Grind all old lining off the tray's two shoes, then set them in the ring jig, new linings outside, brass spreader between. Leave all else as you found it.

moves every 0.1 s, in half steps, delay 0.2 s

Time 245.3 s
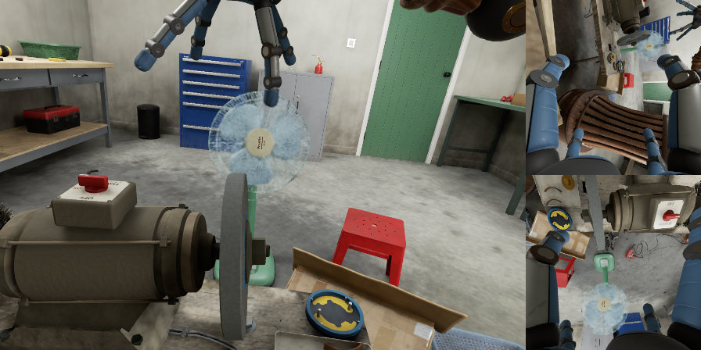C521 R485504382491597524435476572195t500391679i646500657m500610679r354500658e590469375 L552539174489547587442425533195t500610679i610500679m500390679r390500679e634476180

hold
hold
hold
hold
hold
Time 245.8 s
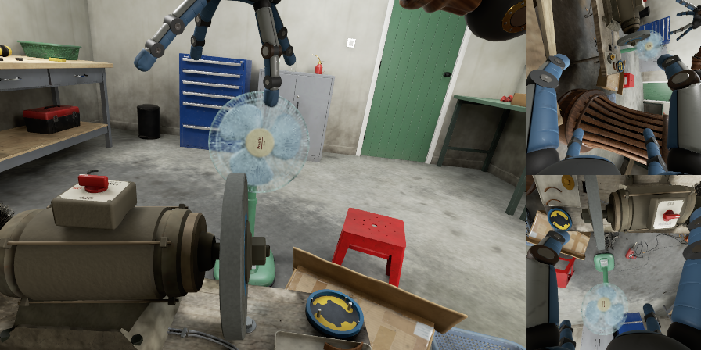C521 R485504382491597524435476572195t500391679i646500657m500610679r354500658e590469375 L552539174489547587442425533195t500610679i610500679m500390679r390500679e634476180

hold
hold
hold
hold
hold
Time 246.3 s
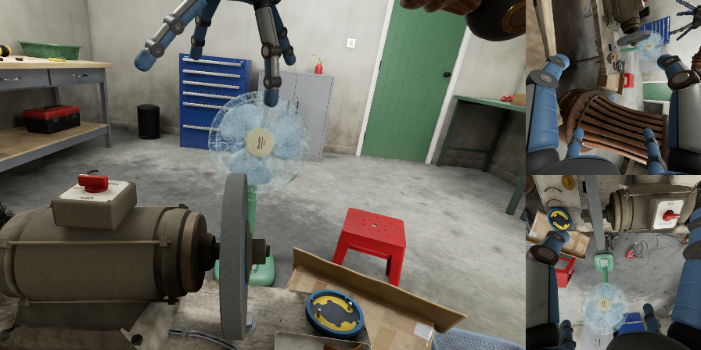C521 R485504382491597524435476572195t500391679i646500657m500610679r354500658e590469375 L552539174489547587442425533195t500610679i610500679m500390679r390500679e634476180

hold
hold
hold
hold
hold
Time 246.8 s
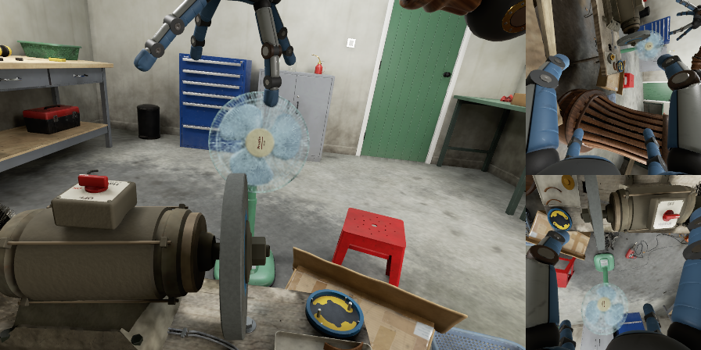C521 R485504382491597524435476572195t500391679i646500657m500610679r354500658e590469375 L552539174489547587442425533195t500610679i610500679m500390679r390500679e634476180

hold
hold
hold
hold
hold
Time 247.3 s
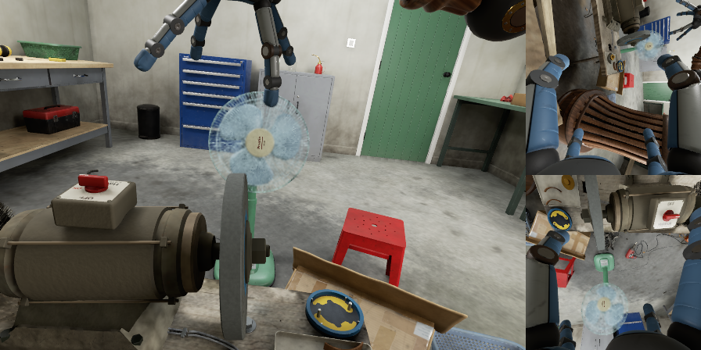C521 R485504382491597524435476572195t500391679i646500657m500610679r354500658e590469375 L552539174489547587442425533195t500610679i610500679m500390679r390500679e634476180

hold
hold
R468496487494506505500t500502500m500497500
R429494473486510508500t500508500m500492500
R413496468482510509500t500512500m500488500e430466511
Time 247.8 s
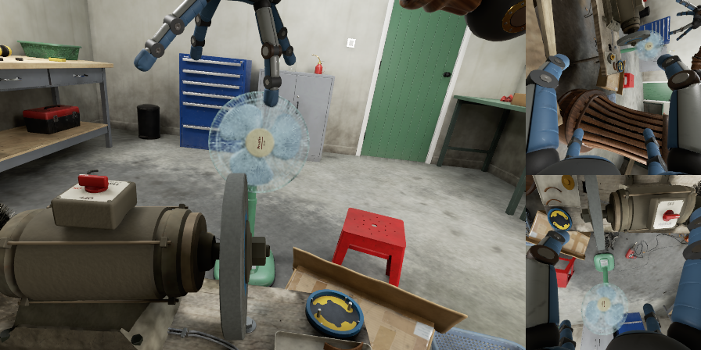C521 R483504381490597522436476573195t500391679i646500657m500609679r354500658e588469375 L553539174489547587442425533195t500610679i610500679m500390679r390500679e634477180

R413496468482510509500t500511500m500489500e434450533
R414494470483512511500t500508500m500490500e438442537
R417492470481512512500t500506500m500490500e437442530
R416492469480510510500t500505500m500490500e437454510
R420492471482510509500t500505500m500490500
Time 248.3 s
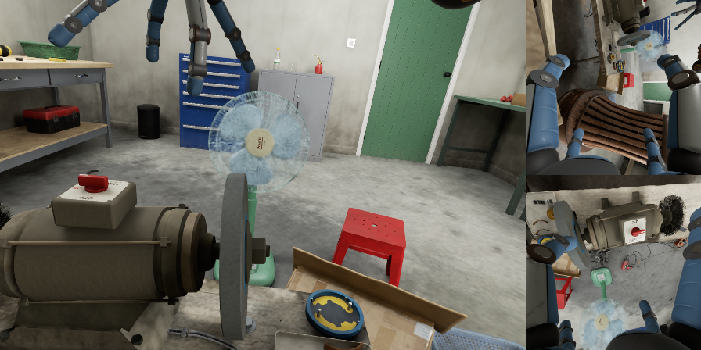C521 R458504372485599508446485583167t500406679i646500657m500593679r354500658e570456381 L552539174489547587442425533195t500610679i610500679m500390679r390500679e634477180

R450494480488506507500t500507500m500490500
Rt500507500m500490500
Rt500508500m500489500
Rt500508500m500489500
Rt500508500m500489500
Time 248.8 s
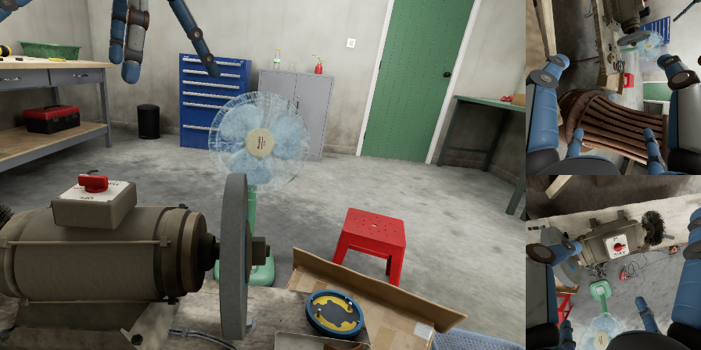C521 R447503368481598500451491587142t500416679i646500657m500578679r354500658e563451381 L552539173489547587442425533195t500610679i610500679m500390679r390500679e634477181

Rt500507500m500489500
R502500499t500507500m500488500 L502502499
R502508499t500508500m500488500e495508496 L502510499e496506495
R504520499t500509500m500487500e496522498 L503522500e496520495
R504534499t500511500m500487500e496534498 L503534500e496534498
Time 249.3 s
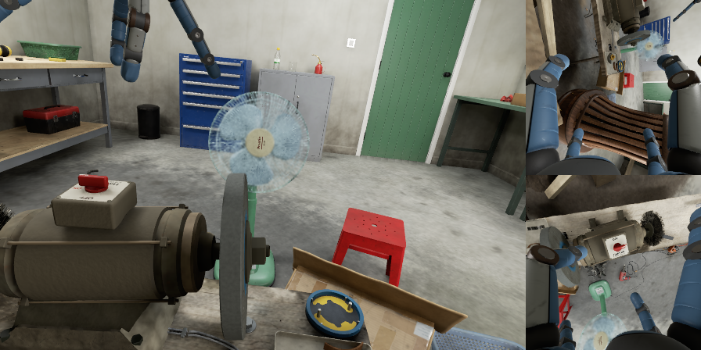C521 R447504368481598500451490586113t500428679i646500657m500561679r354500658e563452380 L552540173489547587442425533195t500610679i610500679m500390679r390500679e634477180

R502544499t500512500m500487500e496540498 L503544500e495538496
R502550499t500512500m500487500e496544495 L502552499e492538493
R503544498t500513499m500486499e498542497 L502546499e494538495
R504536499t500513499m500486499e496540498 L502538499e496540498
R503538500t500513500m500487500e496540498 L503540500e496540498
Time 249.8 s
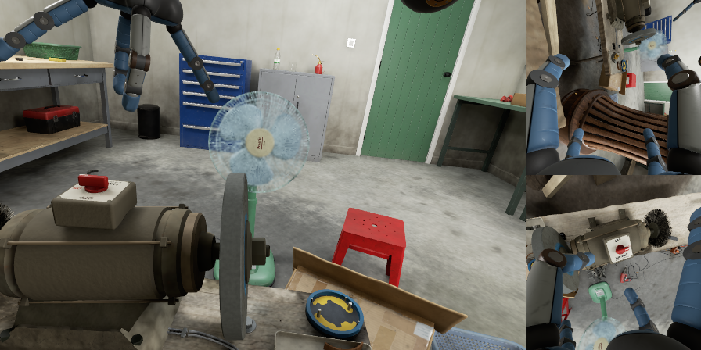C521 R447517368481598500451490586077t500446679i646500657m500542679r354500658e563463380 L552552173489547587442425533195t500610679i610500679m500390679r390500679e634488180

R503540500t500511500m500488500e496540498 L503542500e496540498
R503540498t500511500m500488500e496540498 L503542500e496540498
R502538499t500512500m500494499e496540498 L503540500e498540497
R502538499t500512500m500494499e496540498 L503538500e498540497
R503538500t500512500m500496500e496540498 L502538499e496538498
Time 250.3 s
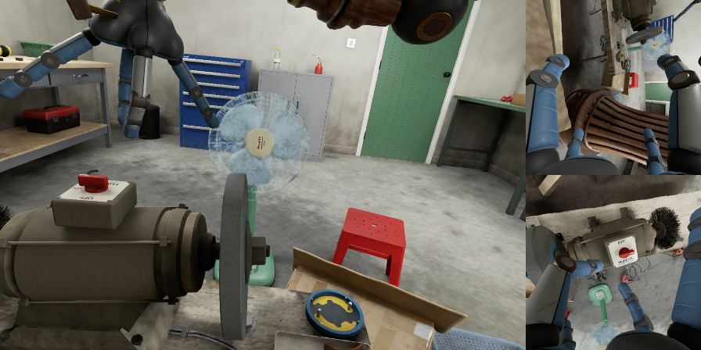C521 R447529368481598500451490586038t500466679i646500657m500524679r354500658e563475380 L552565174489547587442425533195t500610679i610500679m500390679r390500679e634499180

R504536499t500507500m500499500e494538499 L502538499e496538498
R503528500t500507496i497500503m500487494r503500502e494536502 L503530500e497540500
R502514499t500502500i500500501m500499500r500499500e493524500 L503516500e498530501
Rt500504498i499500501m500494497r500499500
Rt500512494i497500503m500485491r504500504
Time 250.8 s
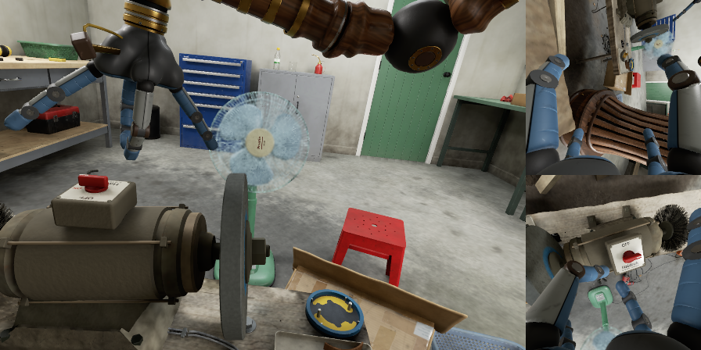C521 R447537368481598500451490586018t500478677i645500658m500516676r356500659e563485380 L553572174489547587442425533195t500610679i610500679m500390679r390500679e634510180

Rt500499501i500500499m500503502r499500499
Rt500498501i502500498m500502501r499500499
Rt500503499i500500499m500495498r501500501 L502500499
Rt500498502i502500498m500507503r497500497
Rt500501500i500501500m500499500r498500498
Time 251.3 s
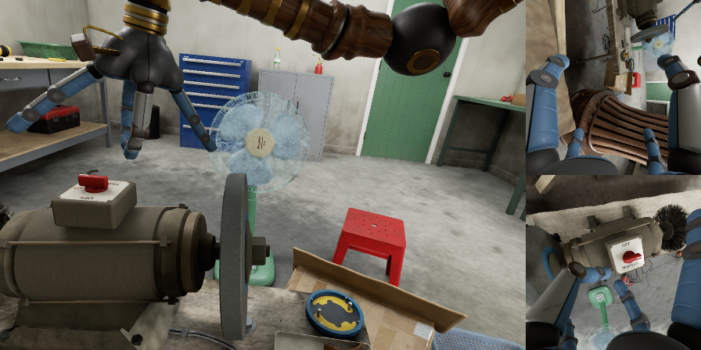C521 R447537368481598500451490586013t500480676i644500659m500514675r357500660e563485380 L552572174489547587442425533195t500610679i610500679m500390679r390500679e634510180

Rt500496504i503500498m500510505r496500496
Rr496500496
R500498500
R472504499501500494500
R440510498500500490500
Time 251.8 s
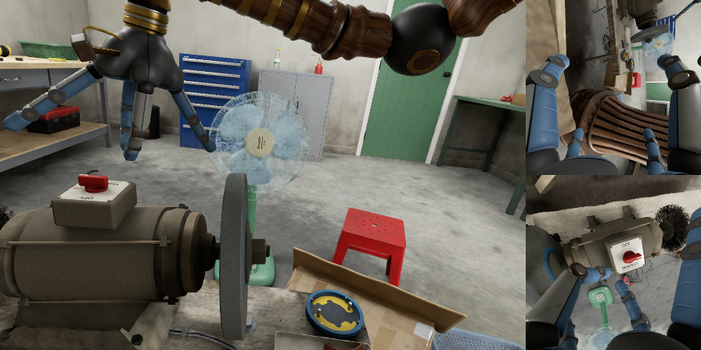C521 R446537368481598500451491586020t500479679i647500657m500520678r357500661e563485380 L552572173489547587442425533195t500610679i610500679m500390679r390500679e634510180

R432516497502500489500
R442524496501500492500e422440477
R466532498e448452492
R487536503500500500500e476468501
R501542502e487482503
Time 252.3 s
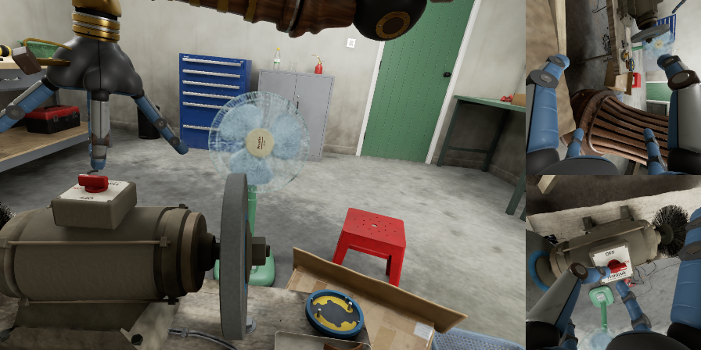C521 R432544367490599500450495586021t500479679i647500657m500520679r357500661e544471376 L552573173489547587442425533195t500610679i610500679m500390679r390500679e634510180

R503540500e491488502
R503526500e492492499
hold
hold
R503498498
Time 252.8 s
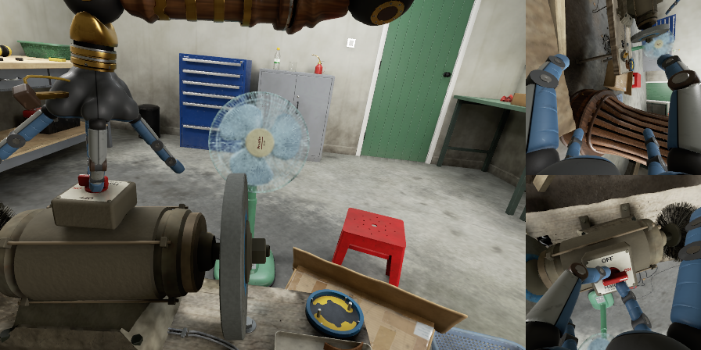C521 R431552368490599500450495586021t500479679i647500657m500520679r357500661e542467377 L552572173489547587442425533195t500610679i610500679m500390679r390500679e634510180

hold
hold
hold
hold
hold
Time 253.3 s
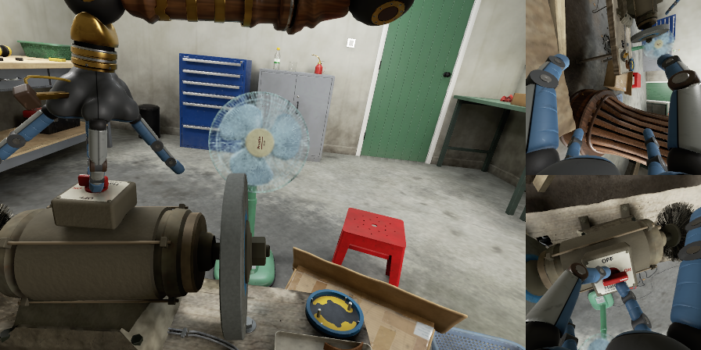C521 R431552368490599500450495586021t500479679i647500657m500520679r357500661e542468377 L552572173489547587442425533195t500610679i610500679m500390679r390500679e634510180

hold
R502496499503470500500t500500499
R502494499507438500500
R503494500508426501500
R503496500508424501500
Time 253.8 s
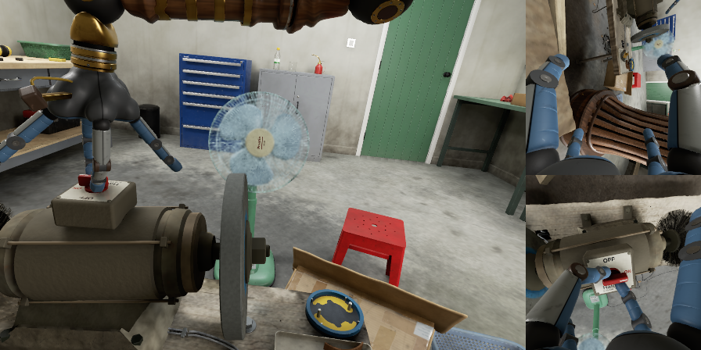C521 R431552367490599500432493573021t500480678i647500657m499520679r357500661e542466378 L552572173489547587442425533195t500610679i610500679m500390679r390500679e634510180

R504496499507424500500m502500500
R504498502507426500500t500501500m505499499
R502498503507426500500m506499499e496502491
R504496502508424501500m507499499
R503498500508424501500m505499500
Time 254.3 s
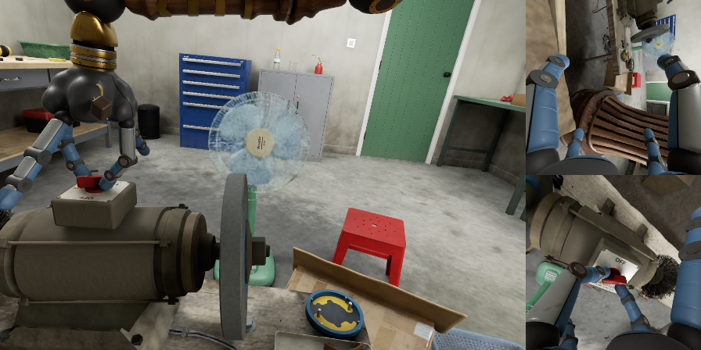C521 R431552367489599500401489510023t500478679i647500657m498521679r357500661e542464380 L552572173488547587442425533195t500610679i610500679m500390679r390500679e634510180

R503496500510426500500t500501500e494500492
R502496499509426498500m503498500e495508484
R503496498507426500500t500502500
R503490498507434500500t500501500m501498500
R503480500506448501500m498500500e494494499
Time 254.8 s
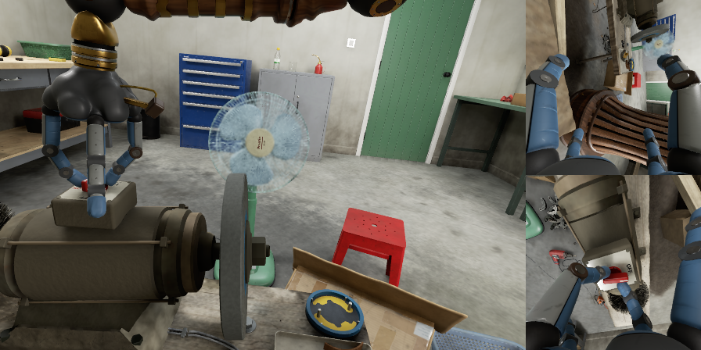C521 R432552367490599500423492437021t500480679i647500657m503521679r357500661e542464380 L552572173489547587442425533195t500610679i610500679m500390679r390500679e634510180

R503460500503470500500m498499499e500502497
R503446500t500501499e500496503
R502460499
hold
R502498499500500500500
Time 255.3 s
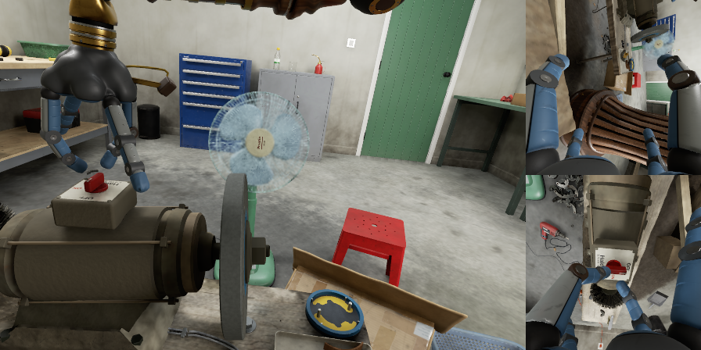C521 R432543368489599500436493423021t500480679i646500657m500521679r357500661e543463382 L553572173489547587442425533195t500610679i610500679m500390679r390500679e634511180

hold
hold
hold
R546486498501502502500t500496500m500504500
R589478498500504503500t500490500m500510500e581548544
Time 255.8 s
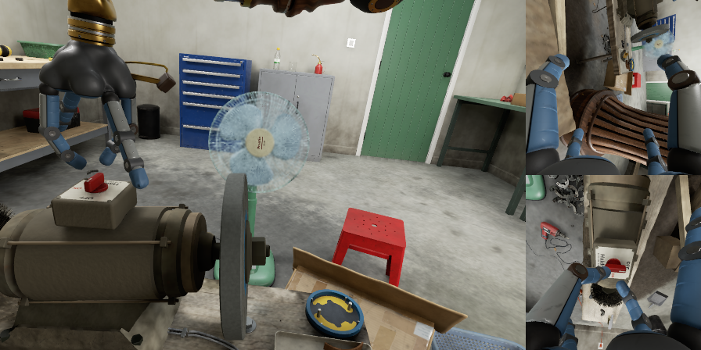C521 R431543368489599500436493423021t500480679i646500657m500520679r357500661e542463382 L552572173489547587442425533195t500610679i610500679m500390679r390500679e634511180

R612472502498504504500t500485500m500515500e604568541
R622470502498504504500t500483500m500518500e607564534
R627470501500504503500t500482500m500519500e608552533
R628470500498506501500e607544529
R629474497e606532527
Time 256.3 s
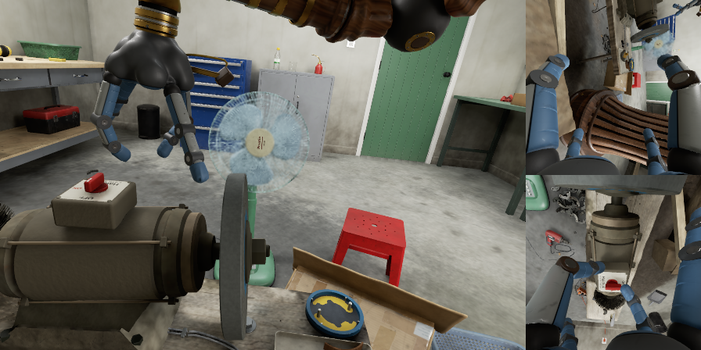C521 R460536368485599500434490425059t500460679i646500657m500539678r357500661e571478394 L553572174488547587442425533195t500610679i610500679m500390679r390500679e634510180

R632478495499504498500e607524524
R635484493500504500500e611526516
R636492487497504500500
R634500481e613510510
R635508475499502498500e612492515
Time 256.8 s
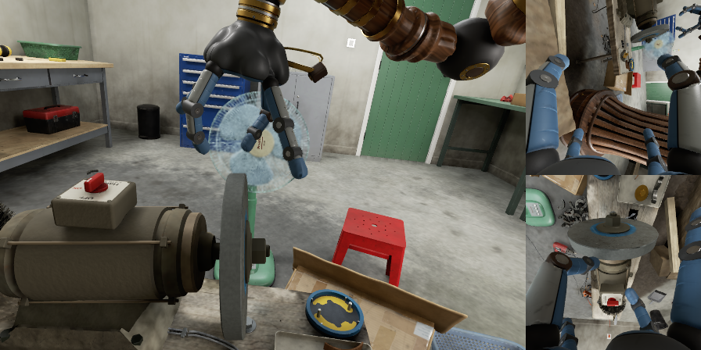C521 R495531366482598501431488428074t500453679i646500657m500547678r357500661e604487398 L552572173488547587442425533195t500610679i610500679m500390679r390500679e634511180

R635518470e616496504
R635526465
R632530462
R634532461
R615528466
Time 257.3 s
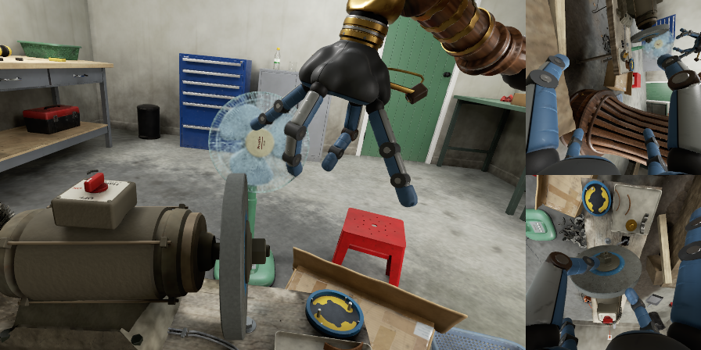C521 R530537358481598501431487429074t500453679i646500657m500547678r357500661e638487397 L553572173488547587442425533195t500610679i610500679m500390679r390500679e634510180

R564514479
R520504493
hold
R501500502
hold
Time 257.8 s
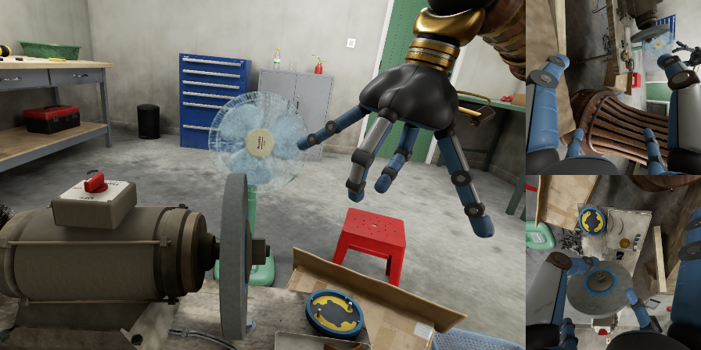C521 R545541353482598500431488429074t500453679i646500657m500547678r357500661e652485394 L552573173489547587442425533195t500610679i610500679m500390679r390500679e634510180

hold
R506498501
R504500502
hold
hold
